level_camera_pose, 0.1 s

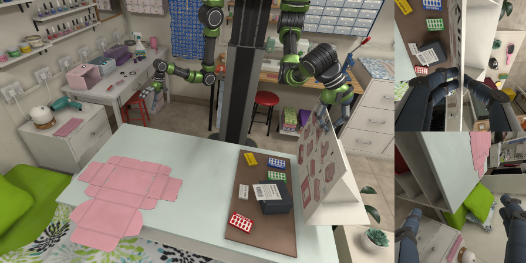R -288 723 1169, -42 54 -73, -27 -84 -46, 126, tips 0 -75 146, 12 74 147, -12 74 147. L 461 464 608, 6 98 -21, 93 -13 -33, 0, tips 0 6 143, 12 -10 145, -12 -7 145. Base. Camera 1156, 1 63 78, 100 -2 0
R428681542458554427473416454126t500500500i500500500m500500500 L615616402506598479593487467000t500500500i500500500m500500500 B500500500

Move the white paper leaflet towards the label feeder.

L615630402506598479593487467000t500485492i500511495m500514493
